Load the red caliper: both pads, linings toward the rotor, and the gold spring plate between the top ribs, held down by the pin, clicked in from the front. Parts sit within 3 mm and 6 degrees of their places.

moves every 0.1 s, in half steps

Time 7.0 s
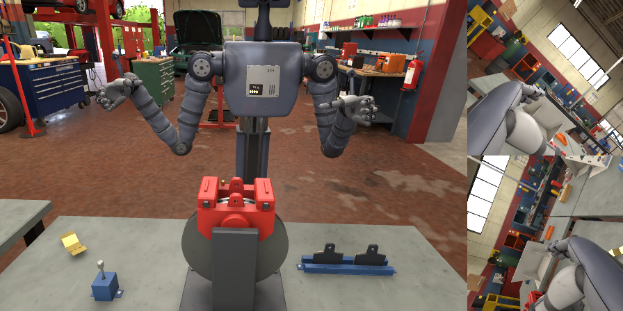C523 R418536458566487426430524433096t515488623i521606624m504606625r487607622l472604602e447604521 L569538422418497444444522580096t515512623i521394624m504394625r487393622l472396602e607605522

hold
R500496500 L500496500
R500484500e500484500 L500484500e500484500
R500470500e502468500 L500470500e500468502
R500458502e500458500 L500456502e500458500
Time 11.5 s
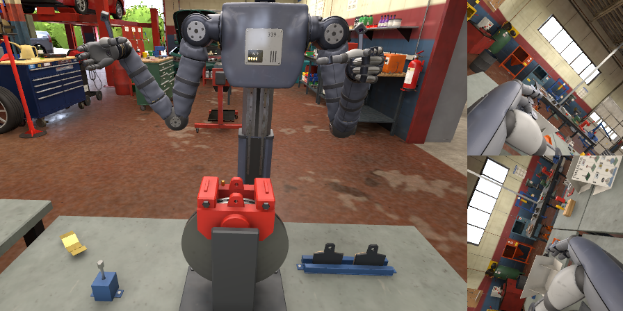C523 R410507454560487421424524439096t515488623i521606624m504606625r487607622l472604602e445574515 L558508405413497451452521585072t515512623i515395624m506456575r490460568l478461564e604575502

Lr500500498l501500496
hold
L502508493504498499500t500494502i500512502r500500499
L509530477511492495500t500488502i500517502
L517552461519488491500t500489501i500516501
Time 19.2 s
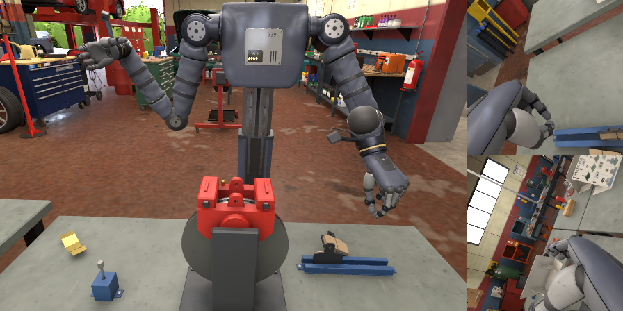C523 R410506454560487421424524439096t515488623i521606624m504606625r487607622l472604602e445574515 L586592389501600500467500594000t516462623i517444624m507456564r490458558l478459553e618563479

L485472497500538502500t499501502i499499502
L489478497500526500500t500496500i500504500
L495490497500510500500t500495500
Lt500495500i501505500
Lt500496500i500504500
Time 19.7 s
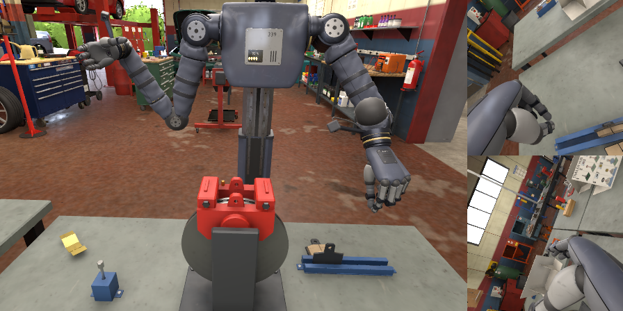C523 R410507454560487421424524439096t515488623i521606624m504606625r487607622l472604602e445574515 L583588388500600500486500599000t515460624i516445626m506456574r490460566l479461559e622560478

L499502502500502500500t500506500i500498500
L495510512497514495500t500515500i498485500
L489520521491528490500t500523500i499477500
L486524528489534488500t500527500i499472500
L486524528489534488500t500527500i500473500
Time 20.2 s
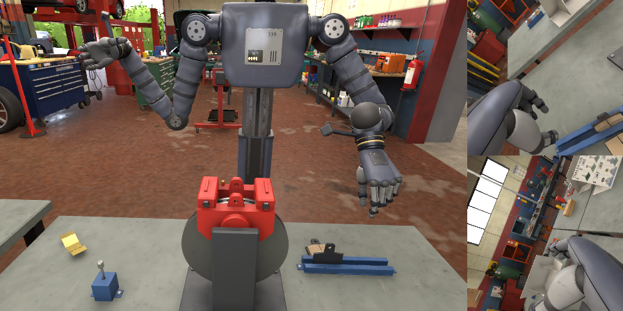C523 R410507454560487421424524439096t515488623i521606624m504606625r487607622l472604602e445574515 L582591391505600496499504600018t515476625i515430626m506456574r490460566l479461559e626560483

L484526527491536490500t500524499i500477499
L486526526491536490500
L486526526491534490500
L486526526489534488500t500503500i500498500
L486528528489534488500
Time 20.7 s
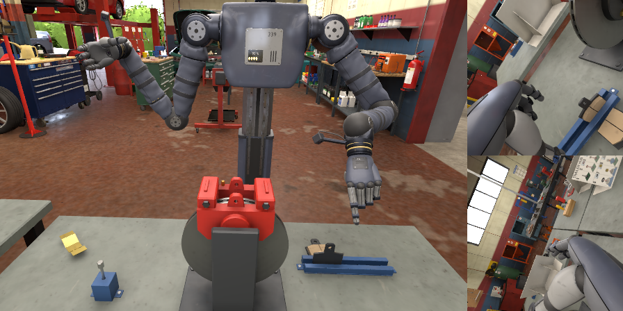C523 R410506454560487421424524439096t515488623i521606624m504606625r487607622l472604602e445574515 L578598398513598483535512593060t515504624i515402625m506456574r490460566l479461559e633558490

L486526528491536490500
L486526526491536490500
L487528524491534488500
L488528526491534488500
L486528526489534490500
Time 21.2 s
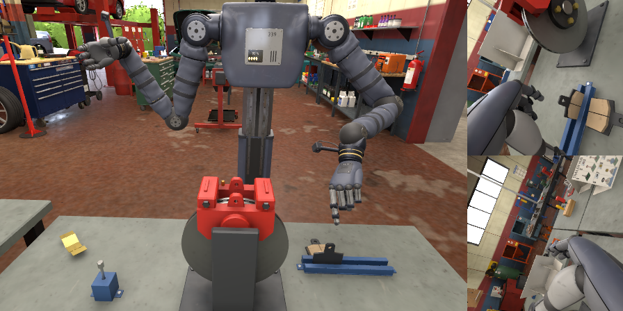C523 R410506454560487421424524439096t515488623i521606624m504606625r487607622l472604602e445574515 L574606404517594470565513575061t515505624i515402625m506456574r490460566l479461559e638554493

L485528524489534490500
L487528524491534488500
L487528522491536488500
L487528522491536490500
L487528522491534490500
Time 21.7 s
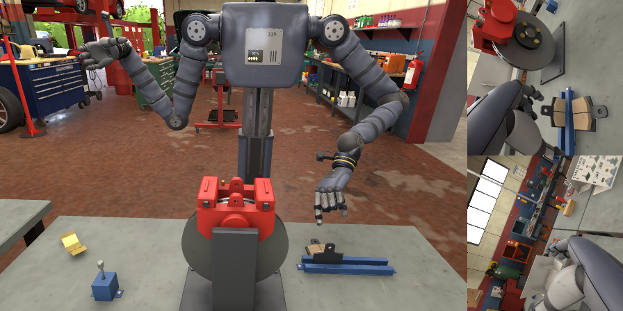C523 R410506454560487421424524439096t515488623i521606624m504606625r487607622l472604602e445574515 L570613410514589456587510549061t515505624i515402625m506456574r490460566l479461559e642550493

L487530522491534490500
L487530522491534490500
L488530519491534488500
L486532518491536488500
L486536512491534490500
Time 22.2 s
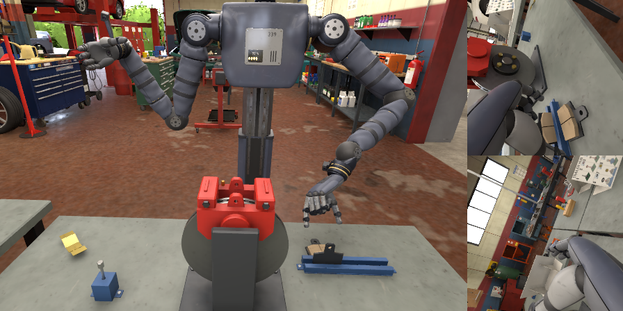C523 R411506454560487421424524439096t515488623i521606624m504606625r487607622l472604602e445574515 L566621415508583445598503518061t515505624i515402625m506456574r490460566l479461559e643546487

L491542496494524493500
L494544483497514497500
L499528486
L499510496
L500502500500500500500
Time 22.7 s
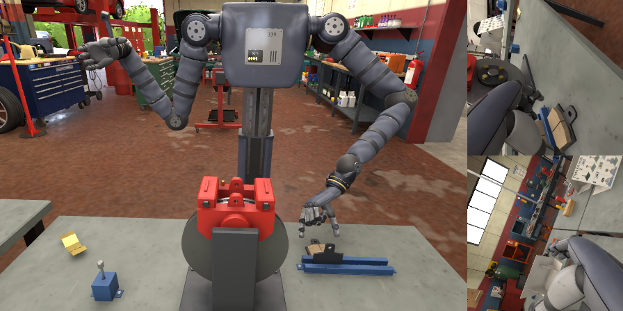C523 R410507454560487421424524439096t515488623i521606624m504606625r487607622l472604602e445574515 L564629413503581442600500506061t515505624i515402625m506456574r490460566l479461559e641546481

L500500502
L501502498t500498500i500501500
L503514489t500499500
L503526479
L501528477498498500500
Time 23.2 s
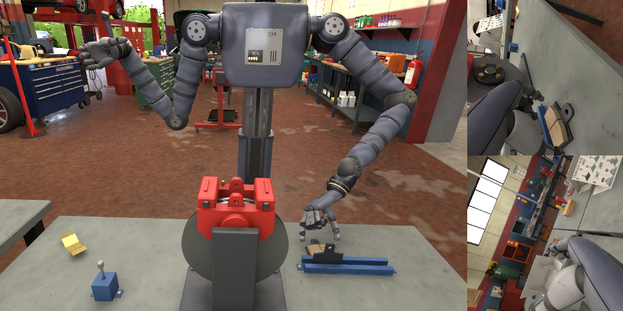C523 R410506454560487421424524439096t515488623i521606624m504606625r487607622l472604602e445574515 L565631412504581442600500506059t515504624i515403625m506456574r490460566l479461559e639547479

L500522482t500495500i500504500
L501516487i500505500
L500512492t500495500
Lt500495500i500504500
L501502498t500495500i500504500
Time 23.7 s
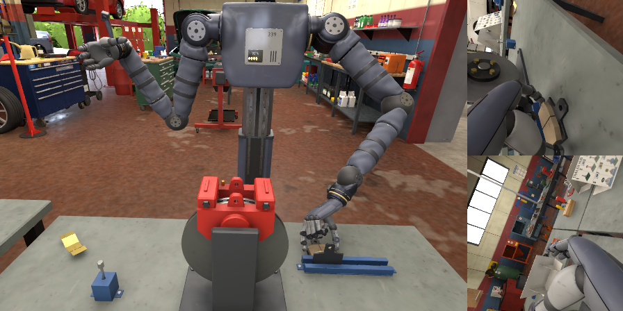C523 R410506454560487421424524439096t515488623i521606624m504606625r487607622l472604602e445574515 L565637408504581441600500506050t515498624i515409625m506456574r490460566l479461559e636549477

Lt500495500i500505500
L500500500t500495500i500504500
Lt500495500i500499500
L501500504t500498500i500502500
L500498516500502500500t500494500i500507500m500500499r500500499l500499499
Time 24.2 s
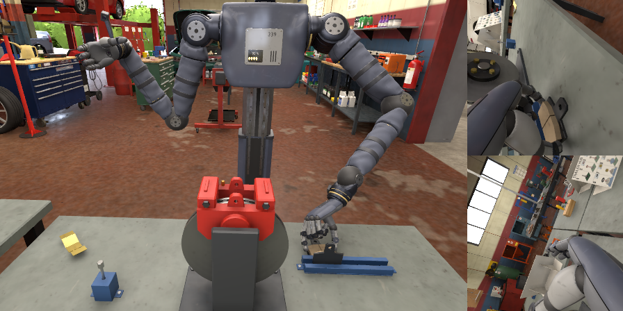C523 R410506454560487421424524439096t515488623i521606624m504606625r487607622l472604602e445574515 L565637408504581441600500507045t515493624i515410625m506456574r490460566l479461559e636549477

L501498531500504500500t501491500i501513500m500500497r500500497l501500497
L502498549498504500500t501489500i501513500
L503498563498506500500t501487500i501513500m500500497r500500497l501499497
L503500571498506499500m500500497r500500497l501500497
L505500571496506499500m500500497
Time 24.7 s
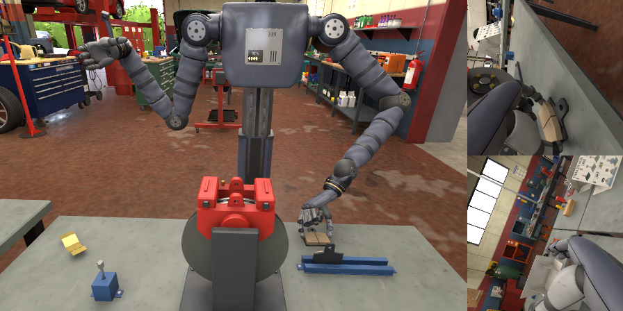C523 R411506454560487421424524439096t515488623i521606624m504606625r487607622l472604602e445574515 L565636423501580440600499502043t515493625i515413625m506456570r490460561l479461555e640550488

L501500565496506501500m500500497r500500497l500500498
L501500557498504500500
L501500545498504500500m500500497r500499497l500499498
L502502533t500491500i500509500m500500498
L500502516500502498500t500497500i500503500m500500501r500500501l501500500
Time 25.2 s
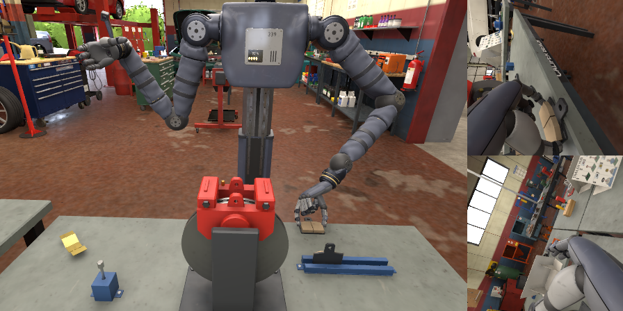C523 R410506454560487421424524439096t515488623i521606624m504606625r487607622l472604602e445574515 L566637435499578438600500498043t515493625i515413625m506456566r490459558l479460552e642551500

Lt500501500i500499500l500501501
Lt501502500i501498500
L500500502500500502500t500503500i500497500
L501496512t500504500i500496500
L502494524498500500500t500501500i499505500m500500506r500500506l500500506
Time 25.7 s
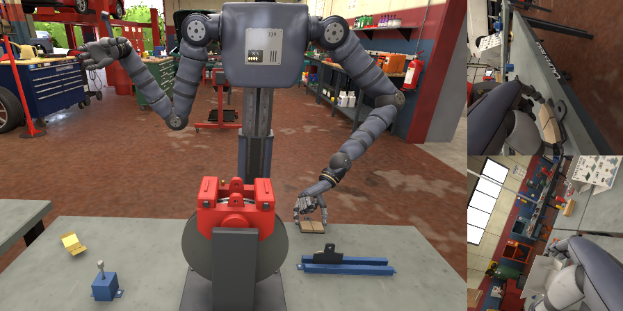C523 R410506454560487421424524439096t515488623i521606624m504606625r487607622l472604602e445574515 L566636437499579438600500497050t515497625i515409625m506456568r490460560l479461554e643551501

L501494531494500499500t500501500i500512500
L501498537490500500500
L499498537488500501500t500501500i500512500
L501502537486500501500t500496500i500502500
L502502533486500501500t500490500i500505499m500500498r500500498l501500499
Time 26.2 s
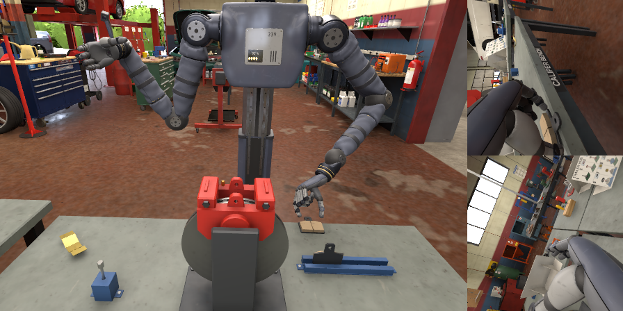C523 R410506454560487421424524439096t515488623i521606624m504606625r487607622l472604602e445574515 L565635446498573431600500497042t515497625i515424625m506456574r490460566l478461559e641553517

L502502526490498500500t500494500i500503500m500500501r500500501l501500500
L501500514494498499500t500489500r500500501
Lt500489500r500500501l500500501
Lt500499500i500502500
Lt501496499i501507499m500500498r500500499l500500499
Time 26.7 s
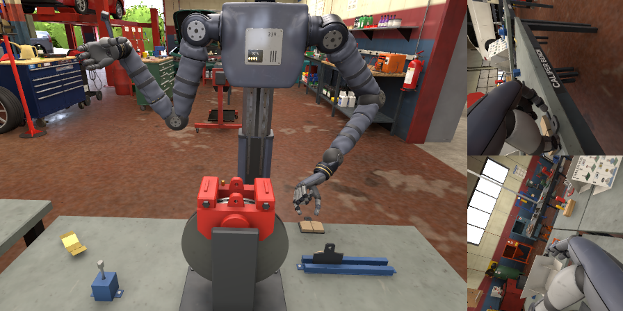C523 R410506454560487421424524439096t515488623i521606624m504606625r487607622l472604602e445574515 L566635449499569428600500498027t515484625i515427625m506456574r490460566l479461560e638554525

L500502500t500500499i500501500m499500500r499500500l501500500
L501508494t500494499i500503499m500500499r500500499l500500499
L501514485502502500500t499498500i499497500m500500501r500500501l500500501
L500514484t500498500i500501500r501500500
L501512487t500495500i500506500m500500498r500500498l500499498
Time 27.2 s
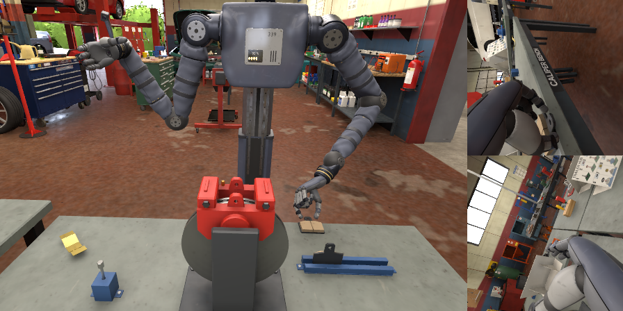C523 R410506454560487421424524439096t515488623i521606624m504606625r487607622l472604602e445574515 L566638447498570428600500497022t515480624i515429625m506456574r490460566l479461560e638555521

L500510492t500496501i500503501m500500501r499500500l501500500
L501506494i500504500m500500501r500500501
L500504498t500497500i500504500l500500501
L500502500t500495500i500505500
Lt500494500i499500500
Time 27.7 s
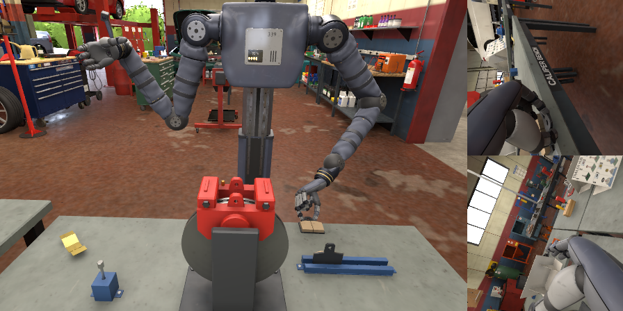C523 R410506454560487421424524439096t515488623i521606624m504606625r487607622l472604602e445574515 L566639445498570428600500497013t515474624i515436626m506456575r490460566l479461559e637556520

Li500498500
Lt500498499i500504499
Lt500495499i501510498m500500498r500500498l500500499
Lt501491497i502513497m500500497r500500497l501500497
Lt501490497i502511497m500500497
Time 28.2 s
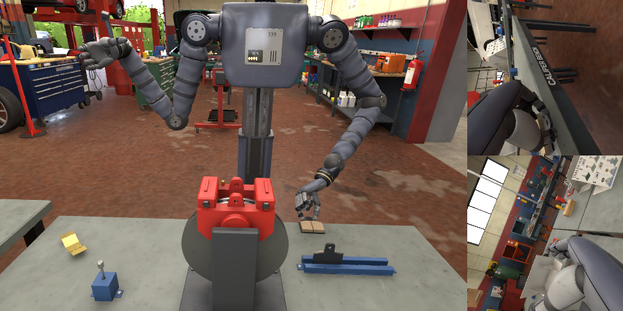C523 R410506454560487421424524439096t515488623i521606624m504606625r487607622l472604602e445574515 L566639445498570428600500497011t515472624i515437625m507456572r491460564l479461557e637556519

Lt501488497m500500497r500500497
Lm500500497r500500497l500500498
L500498500t501490498m500500497l500500498
L499494496506500501500m500500497r499500497l500500498
L499488496516500500500m500500497r499500497l500499498
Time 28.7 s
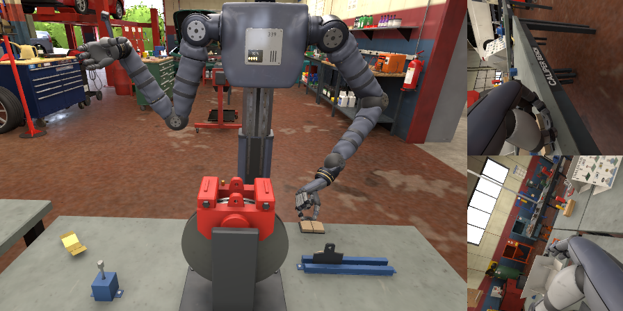C523 R410506454560487421424524439096t515488623i521606624m504606625r487607622l472604602e445574515 L566639445498571430600500497011t515472624i516437625m507456569r490460561l479461555e638555518

L499482494522500499500
L499480494526502498500t501489497m500500497r500499497l500499498
L498476490533502498500
L499474488537500499500
L501476487539500499500t500490498m500499498r500499499l500499499
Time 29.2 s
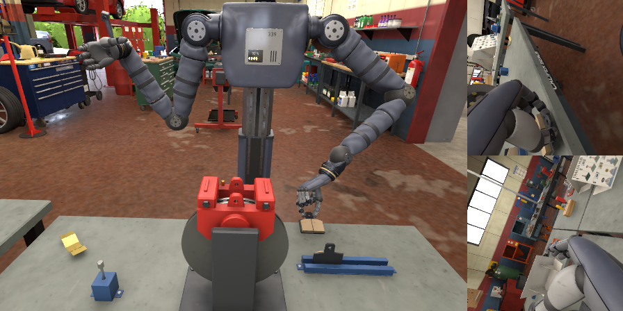C523 R411506454560487421424524439096t515488623i521606624m504606625r487607622l472604602e445574515 L565634444498588453600500497010t516472624i516437625m507456565r490459557l478459552e647544495

L501476487539500499500e505442394
L502476483538500497500e495444402
L500478484536500497500t501489497m500500499r500499499e486446407
L499480480535500500500e478446411
L499482480534500498500e477462431
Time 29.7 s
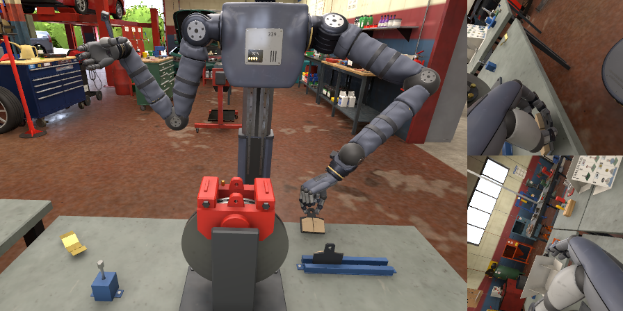C523 R411506454560487421424524439096t515488623i521606624m504606625r487607622l472604602e445574515 L566628440500599485600500497011t515472624i516437625m507455563r490458556l478458551e646530469

L498482476533500498500e482484461
L496482476531500499500e485502479
L496480474521500501500e488500484
L496480474e491498488
L497482470502500500500
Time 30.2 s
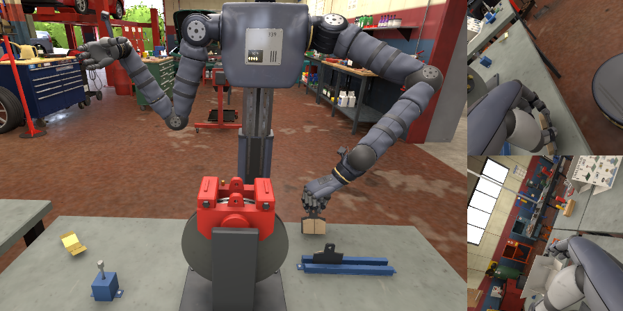C523 R411506454560487421424524439096t515488623i521606624m504606625r487607622l472604602e445574515 L566624435500600503600500497011t515472624i516437625m507455563r490458556l478458551e642527463

L497484464
L499488461
L499494463
L499490471
L500484484
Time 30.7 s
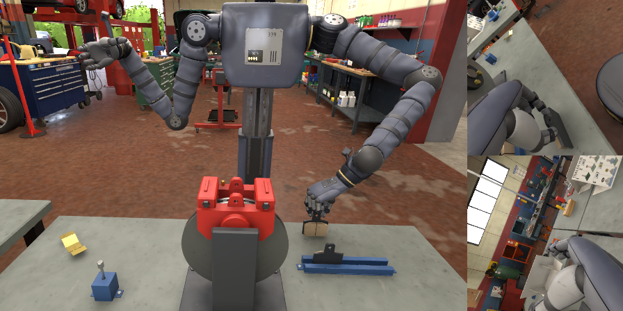C523 R410507454560487421424524439096t515488623i521606624m504606625r487607622l472604602e445574515 L565621426501600504600500497011t515472624i516437625m507455563r490458556l478458551e640527460

L496474482
L492468475
L490474478
L496488491
hold
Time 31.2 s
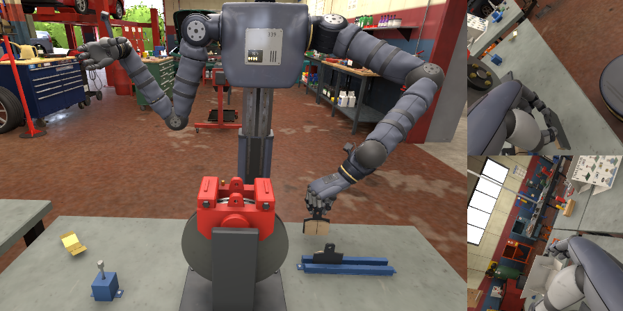C523 R410507454560487421424524439096t515488623i521606624m504606625r487607622l472604602e445574515 L564616421500600503600500497011t515472624i516437625m507455563r490458556l478458551e639525458

hold
hold
hold
L500478500
L500452498
